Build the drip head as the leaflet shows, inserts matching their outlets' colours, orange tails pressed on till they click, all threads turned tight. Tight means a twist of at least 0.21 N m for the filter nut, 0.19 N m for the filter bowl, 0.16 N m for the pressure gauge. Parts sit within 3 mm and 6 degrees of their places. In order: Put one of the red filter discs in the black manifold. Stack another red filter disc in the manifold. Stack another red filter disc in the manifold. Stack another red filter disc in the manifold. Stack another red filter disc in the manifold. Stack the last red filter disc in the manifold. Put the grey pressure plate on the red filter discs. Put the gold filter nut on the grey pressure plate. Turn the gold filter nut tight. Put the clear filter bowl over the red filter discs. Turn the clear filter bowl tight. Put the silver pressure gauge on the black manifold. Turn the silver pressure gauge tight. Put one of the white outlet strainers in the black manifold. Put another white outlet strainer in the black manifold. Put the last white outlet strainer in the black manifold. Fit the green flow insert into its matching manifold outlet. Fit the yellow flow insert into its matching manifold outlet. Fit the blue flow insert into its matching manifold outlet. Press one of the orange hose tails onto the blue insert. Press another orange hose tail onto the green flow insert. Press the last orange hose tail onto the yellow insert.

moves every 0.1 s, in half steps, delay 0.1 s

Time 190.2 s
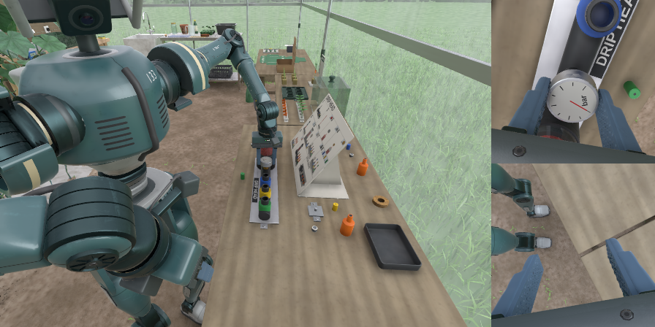C533 R477591312514590540594500467065e399530264 L518643459500600500400500509046e485541509

L502500499502612499500
L502500499502604499500
L502500499502564499500
L502500499500524500500
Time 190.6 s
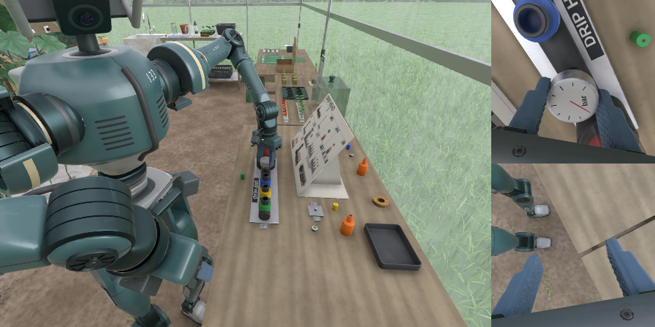C533 R477591312514590540594500467065e399530264 L518643459500600500435500576046e485541509

hold
hold
L502500499500454500510
L502500499500406500509
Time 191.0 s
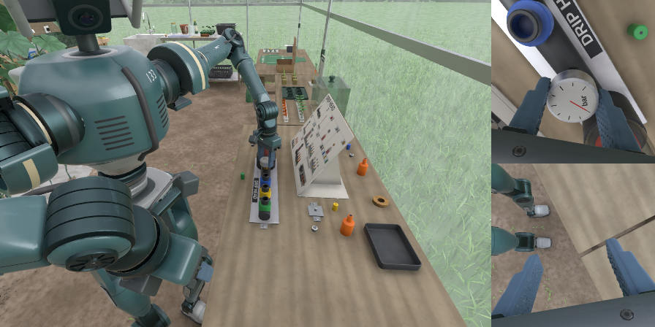C533 R477591312514590540594500467065e399530264 L518643459500600500435500576046e485541509

L502500499500390500500
L500500500500390500500
L498500501499388498500e493504504
L498500501499386498500
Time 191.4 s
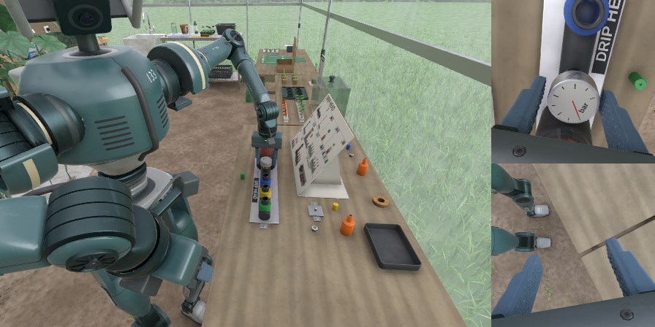C533 R477591312514590540594500467065e399530264 L518643459500600500400500506055e486542509

L501500502500388500500
L500500500498396501500
L500500500500434500500
L500500500500484500485
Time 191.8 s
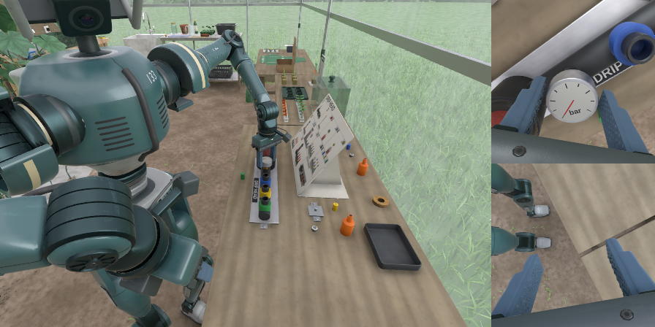C533 R477591312514590540594500467065e399530264 L518643459500600500425500434055e485542509

L500500500500544500500
L500500500500588500500
L500500500500608500500
L500500500500612500500
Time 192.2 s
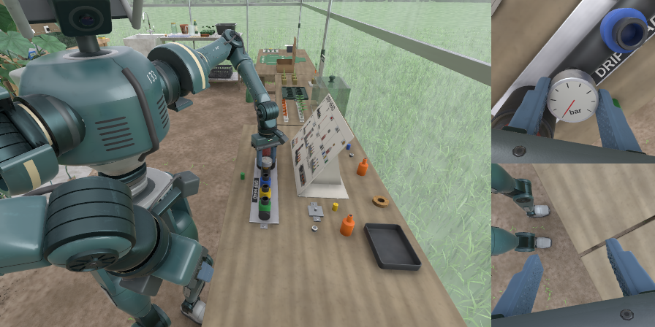C533 R477591312514590540594500467065e399530264 L518643459500600500405500468046e485542509

L500500500500612500500
L500500500502612499490e498502501
L502500499502612499500
L502500499502604499500
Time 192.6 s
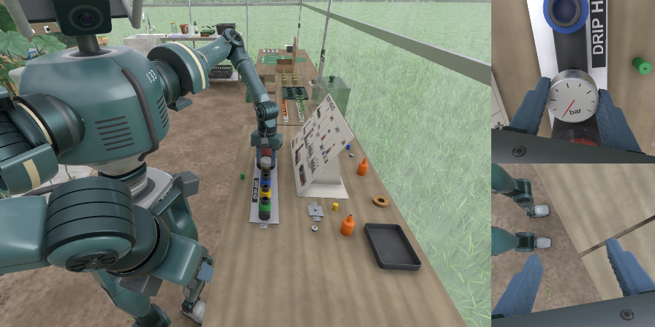C533 R477591312514590540594500467065e399529264 L518643459500600500418500558046e485542509

L502500499502566499500
L502500499500518500510
L502500499500458500509
L500500500500412500500
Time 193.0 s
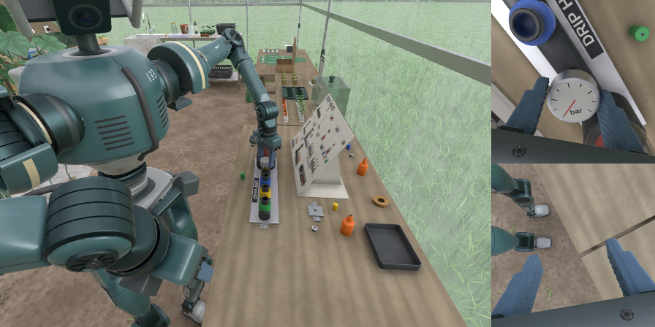C533 R477591312514590540594500467065e399530264 L518643459500600499428500570055e485541509

L500500500500392500500
L500500500500390500500
L500500500500386500500
L498500501500386500500
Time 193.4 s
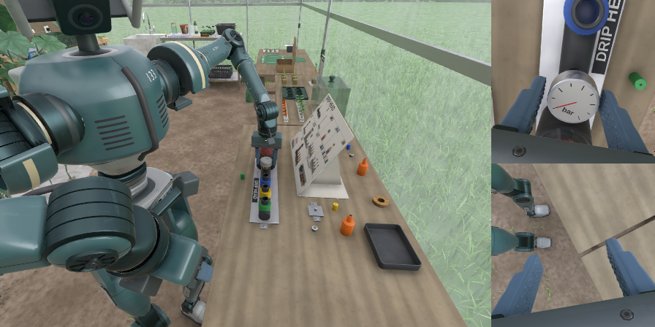C533 R477591312514590540594500467065e399530264 L518643459500600500400500506055e485542509

L500500500500388500500e496510501
L500500500500396500500
L500500500500434500500
L500500500500484500485
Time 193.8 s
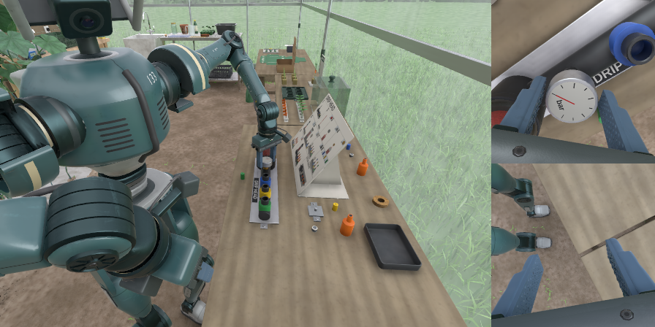C533 R477591312514590540594500467065e399530264 L518643459500600500427500432055e485543509

L500500500500544500500
L500500500500588500500
L499500498500608500500
L500500500500612500500
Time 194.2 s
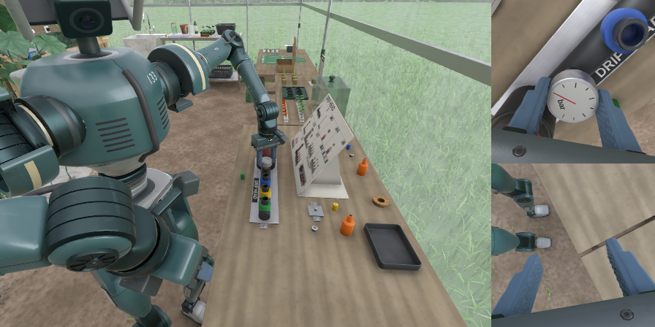C533 R477591312514590540594500467065e399530264 L518643459500600500403500477046e485542509

L500500500500614500500
L500500500500614500490
L502500499500612500500
L502500499502604499500e500506500
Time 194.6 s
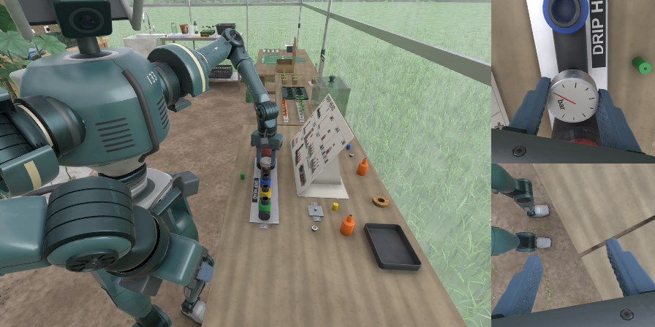C533 R477591312514590540594500467065e399530264 L518643459500600500419500558046e485541508

L502500499502564499500
L502500499500516500510
L502500499500458500509
L500500500500412500500
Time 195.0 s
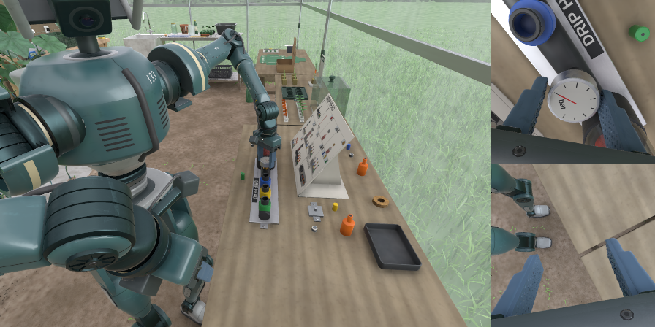C533 R477591312514590540594500467065e399530264 L518643459500600500428500569056e485542509

L498500501500392500500
L498500501500388500500
L500500500500388500500
L500500500500388500500
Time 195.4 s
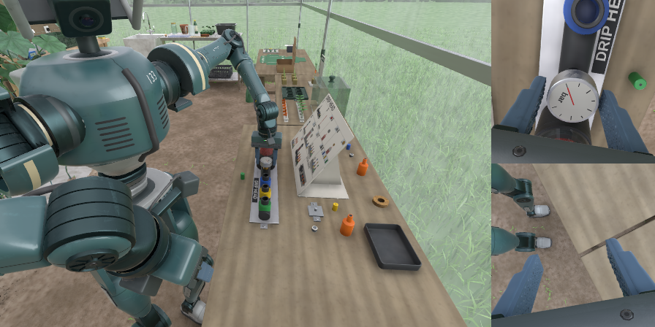C533 R477591312514590540594500467065e399530264 L518643459500600500400500505055e485542509

L500500500500388500500
L500500500500396500500
L500500500500436500500
L500500500500484500485
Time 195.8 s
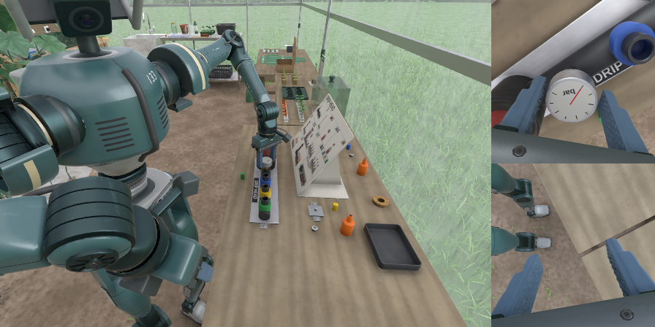C533 R477591312514590540594500467065e399530264 L518643459500600501427500432055e485542509

L500500500500542500500
L500500500500588500500
L500500497500610500500e497504503
L502500499500614500500
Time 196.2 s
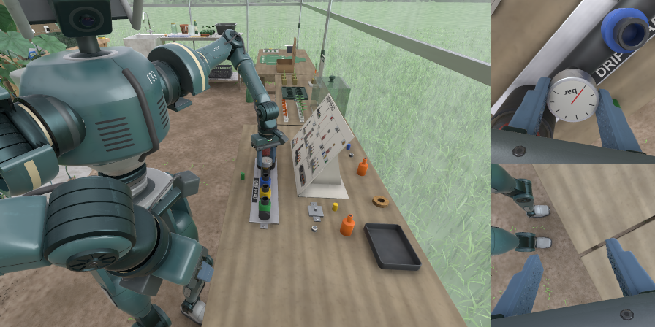C533 R477591312514590540594500467065e399530264 L518643459500600501402500478046e485542509

L502500499500612500500
L502500499500610500490
L502500499500612500500
L502500499500606500500
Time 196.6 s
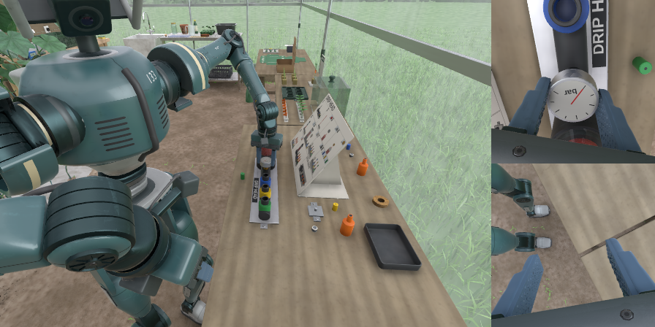C533 R477591312514590540594500467065e399530264 L518643459500600500413500548046e485542509

L502500499500566500500
hold
hold
L502500499500500500500
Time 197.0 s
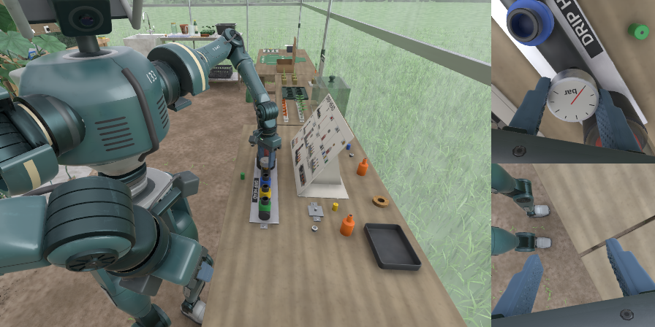C533 R477591312514590540594500467065e399530264 L518643459500600500439501579046e485541509

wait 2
L502500499500462500510
L502500499500426500509
L502500499500414500500
L500500500500414500500
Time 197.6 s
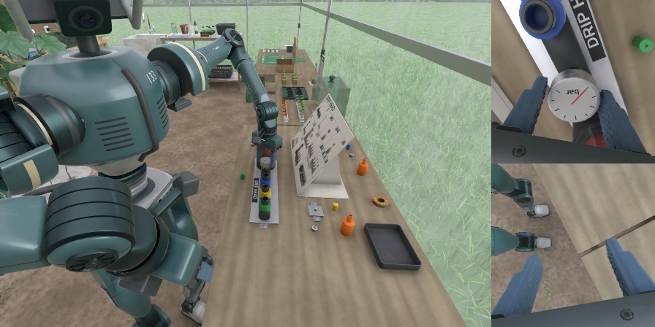C533 R477591312514590540594500467065e399530264 L519643459500600500415500553055e485541509

L498500501498414501500
L498500501498412501500
L500500500500412500500
L500500500500418500500e495506504
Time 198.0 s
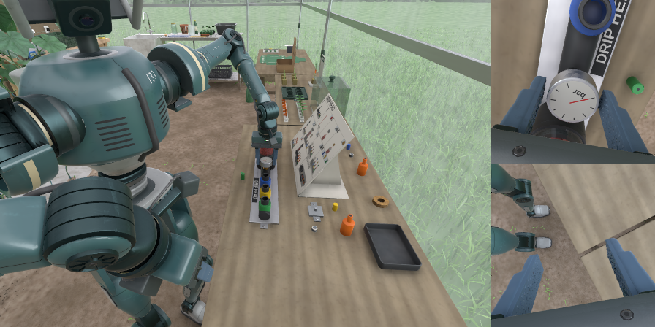C533 R477591312514590540594500467065e399530264 L518643459500600500400500491055e485542509

L500500500500450500500
L500500500500488500485
L500502500500538500500
L500500500500578500500
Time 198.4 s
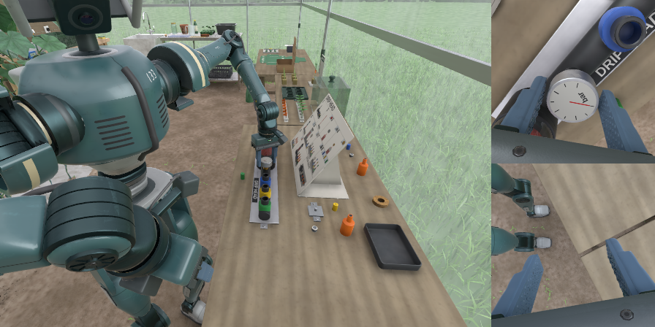C533 R477591312514590540594500467065e399530264 L518643459500600500406500466047e485542509

L500500500502596499500
L500500500502598499500
L500500500500582500500
L502500499500560500490
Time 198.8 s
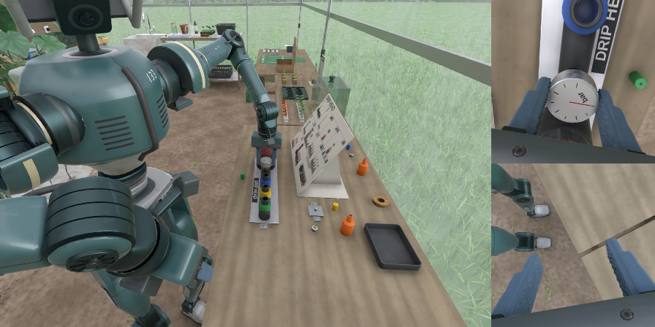C533 R477591312514590540594500467065e399530264 L518643459500600500406500533046e485542509

L502500499500532500500
hold
hold
hold
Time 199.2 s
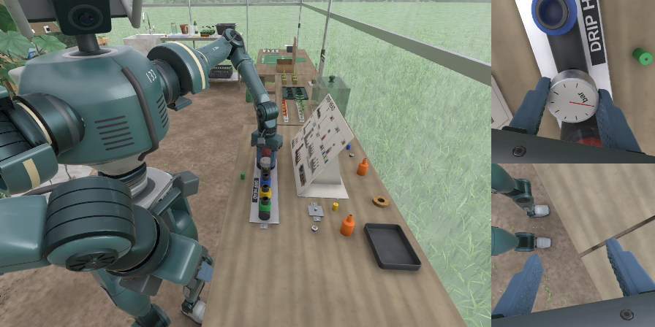C533 R477591312514590540594500467065e399530264 L518643459500600500414500552046e485542509

hold
L502500499500522500500
L502500499500544500500
L502500499500554500500
L502500499500550500500
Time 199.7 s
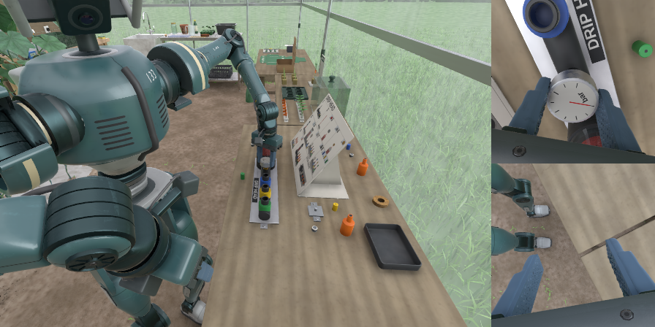C533 R477591312514590540594500467065e399530264 L518643459500600500424500565046e486541509

L502500499500530500500
hold
L502500499500502500500
hold
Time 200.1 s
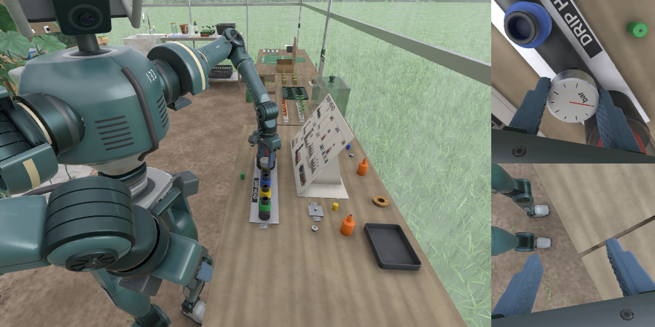C533 R477591312514590540594500467065e399530264 L518643459500600500441500581046e486541508

hold
L502500499500454500510
L502500499500410500509e495506504
L502500499500394500500
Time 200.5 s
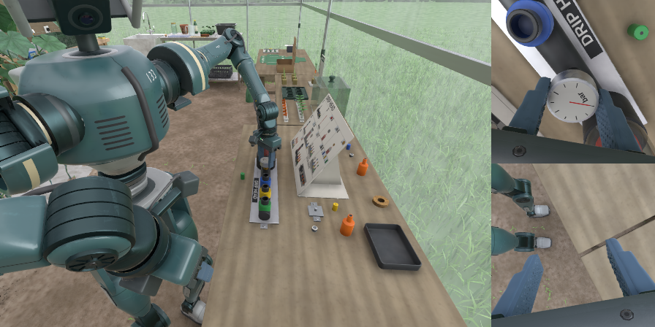C533 R477591312514590540594500467065e399530264 L518643459500600500425500566051e485542509

L500500500500400500500
L498500501500438500500
L500500500500482500485
L500500500500518500500
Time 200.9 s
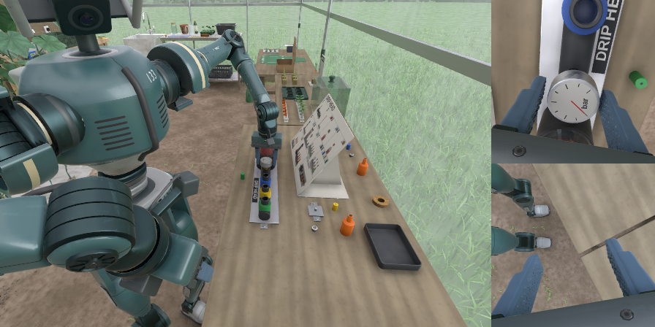C533 R477591312514590540594500467065e399530264 L518643459500600500401500516055e485542509

L500500500500542500500
L500500500500552500500
L500500500500550500500
L502500499500532500490
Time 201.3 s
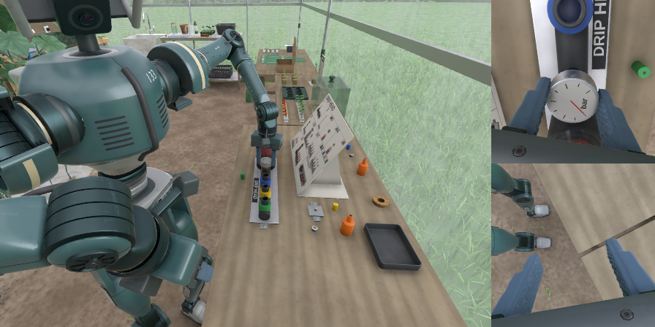C533 R477591312514590540594500467065e399530264 L518643459500600500410500543046e485542509

L502500499500512500500
hold
hold
L503500500500518500500
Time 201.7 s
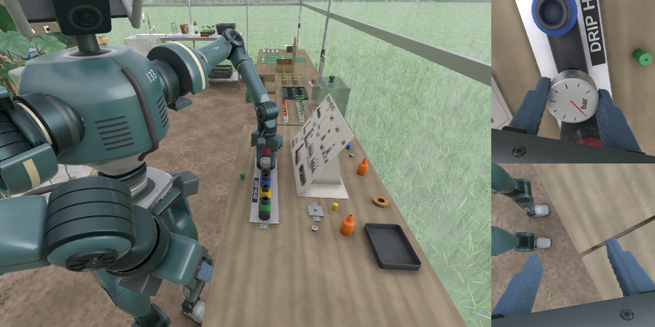C533 R477591312514590540594500467065e399530264 L518643459500600500414500551046e485542509

L503500500500532500500
L503500500500524500500
hold
hold
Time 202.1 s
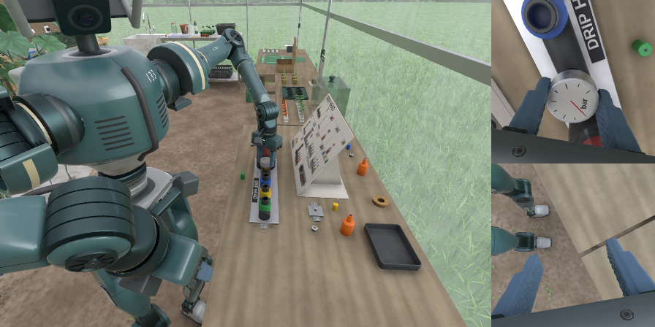C533 R477591312514590540594500467065e399530264 L518643459500600500422500563046e486541509

L502500499500502500512
hold
hold
hold
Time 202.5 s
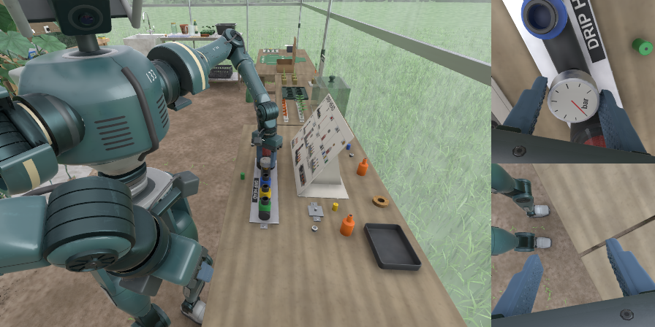C533 R477591312514590540594500467065e399530264 L518643459500600500423500564058e486541509

L500496500
L500474500
L498446501
L498414501500498500500e454466510
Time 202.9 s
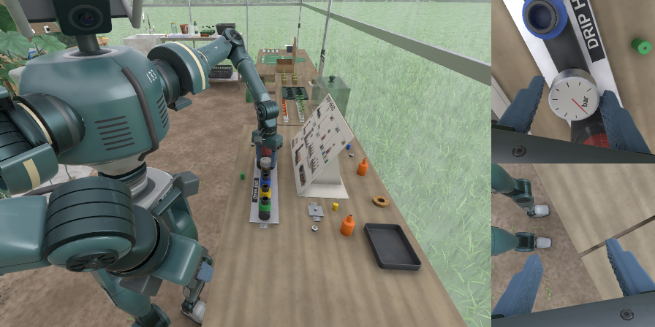C533 R477591312514590540594500467065e399530264 L519639459500600500423500564058e483538509

L498394504500496500480
L497384508500490500500
L498382513500484500500
L497384521500482500500
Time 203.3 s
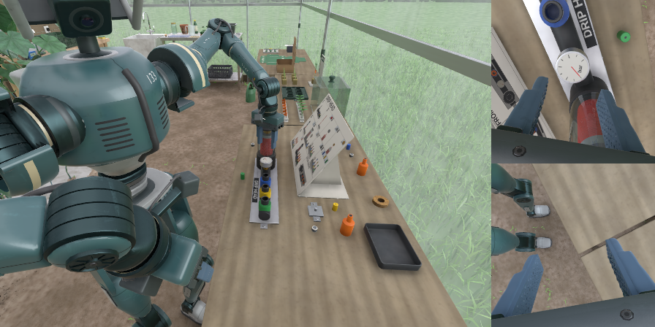C533 R477591312514590540594500467065e399530264 L518616460501600500420501560042e470529511

L496388535500480500500
L496414554498482501500e432480500
L494446570498484501500e435486498
L494484592500482500500e438486495
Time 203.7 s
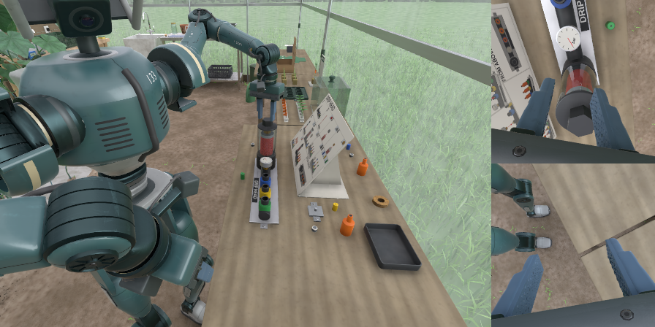C533 R477591312514590541594500467065e399530264 L518595469501600500413501548038e454524511

L494514607501480502500e448490494
L492530614501480502500
L489536614500480500500
L485540612502480499500
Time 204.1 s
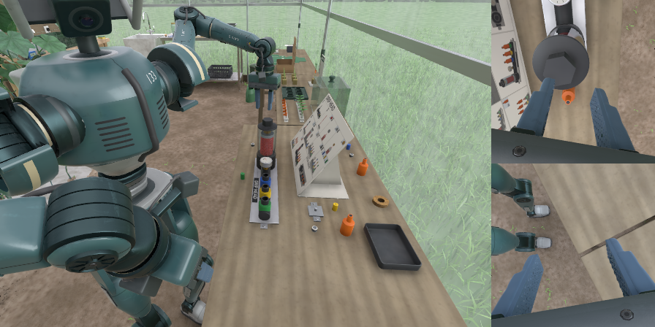C533 R477591312514590541594500467065e399530264 L516599493500600500406500535038e445523510

L480544609502480499500
L474552606500480500500
L474560599500480500500
L478580582503480500500
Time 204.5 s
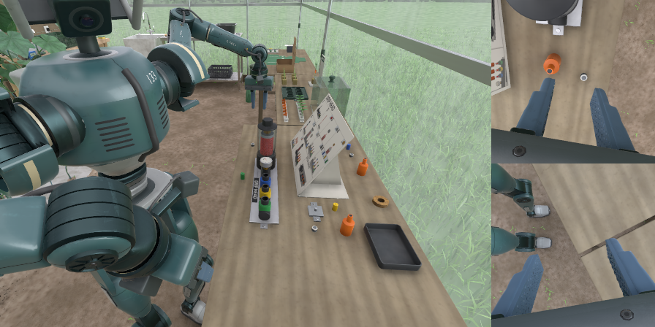C533 R477591312514590541594500467065e399530264 L512609516500600499402500521038e442526511

L484598561503480500500e519538516
L488610542500480500500
L492616528500480500500
L496618517502482499500
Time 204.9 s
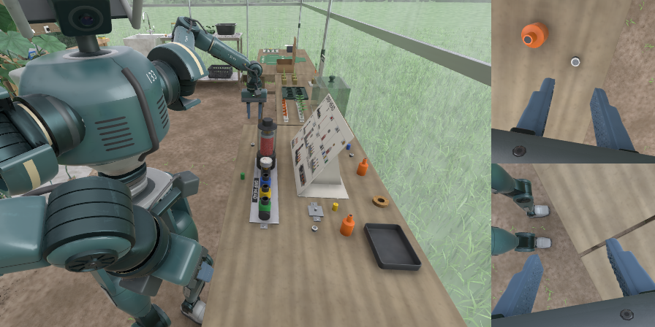C533 R477591312514590541594500467065e399530264 L508631529500600500400500506038e448535514

L499612511502482499500e549552511
L500590506500486500500
L500564503501490502500
L500532500
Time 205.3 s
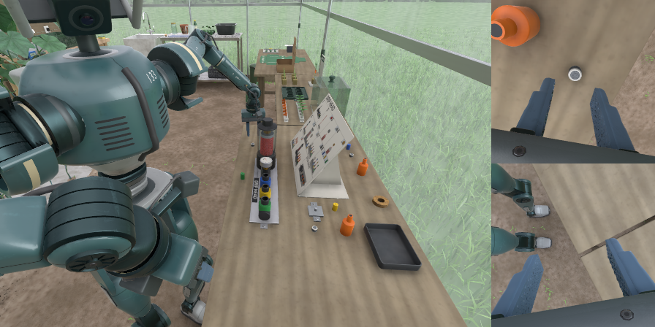C533 R477591312514590540594500467065e399530264 L507652531500600500400500494038e458544516

L502508499502498499500
L499500498
hold
L500502500
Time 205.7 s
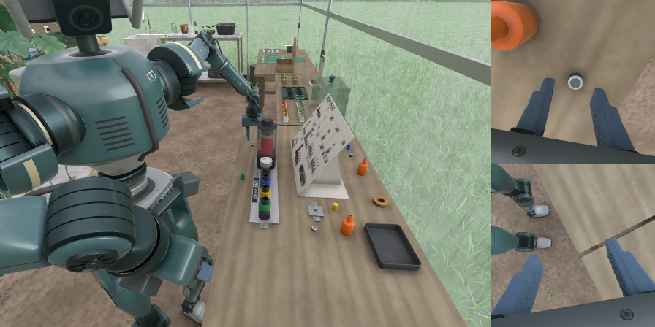C533 R477591312514590540594500467065e399530264 L508655531500600501400501493038e459544516

L497514500498500501500
L496526498498500501492
L497532500
L497528500
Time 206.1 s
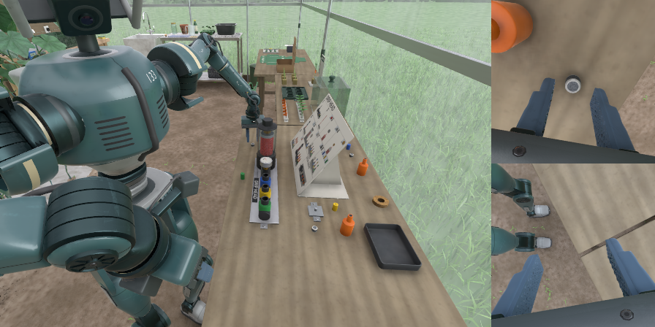C533 R477591312514590540594500467065e399530264 L507659531500600500400500493033e461547516

L497516500
L498506501
hold
L500500500500500500483
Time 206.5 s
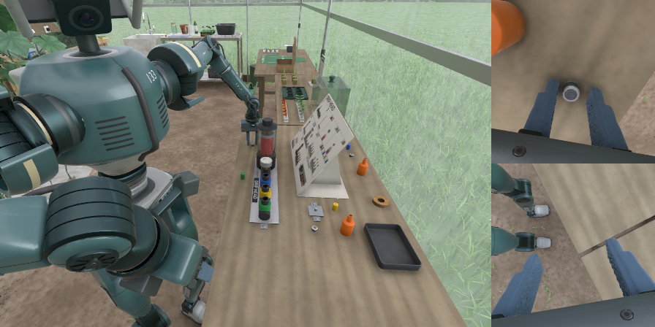C533 R477591312514590540594500467065e399530264 L507662531500600500400500493030e462548515

hold
hold
hold
hold
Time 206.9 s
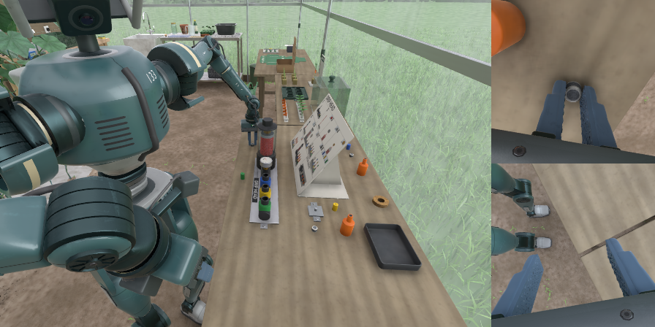C533 R477591312514590540594500467065e399530264 L506662531500600500400500493017e462548515

hold
L502470499500500500495
L505438496
L518410487500508500500e459460498
L538398473499516498500e466466497
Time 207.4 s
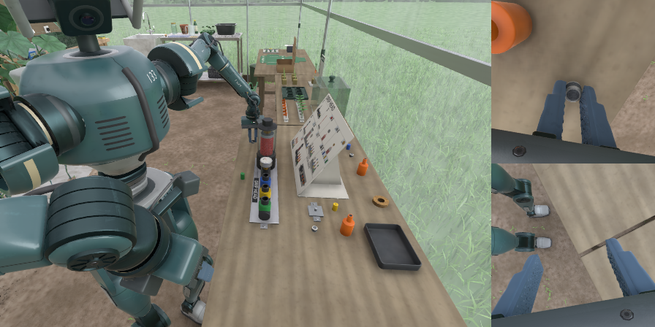C533 R477591312514590540594500467065e399530264 L507653530500600500400500493016e457542515

L562404458498522501500e492474497
L580424445498524501500e524490498
L596448437500524500500e548506498
L603464430500524500500e566518497
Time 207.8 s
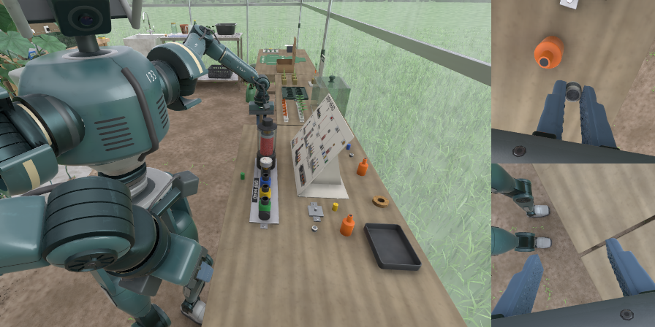C533 R477591312514590540594500467065e399530264 L522635520500600500400500509016e460539515

L601476424500522500500
L597484417500522500500
L583488406500524500500
L564488393500524500500
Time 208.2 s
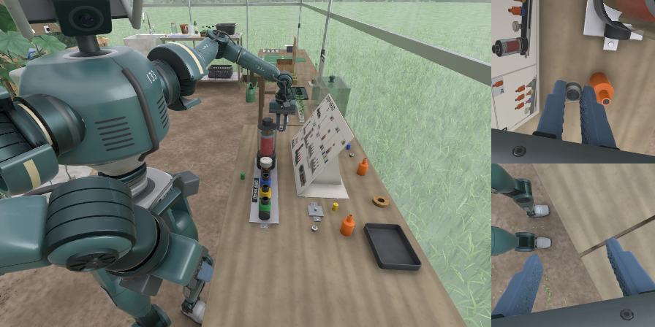C533 R477591312514590540594500467065e399530264 L543630503499600500404499526016e477544512

L536488382499524498500
L507492379499522498500
L478496379500522500500
L457500382500522500500
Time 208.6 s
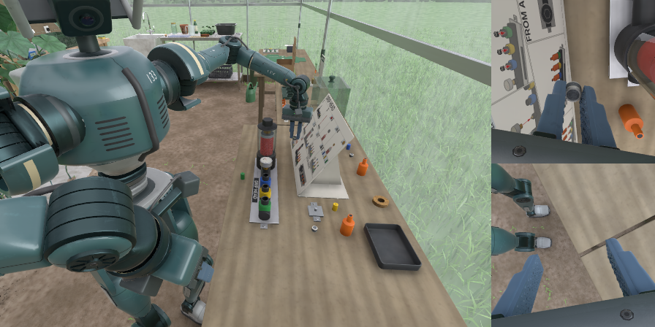C533 R477591312514590540594500467065e399530264 L549628480500600500409500541016e484547510

L445502384500524500500
L441504385498524501500
L444506388498522501500
L444510388500522500500
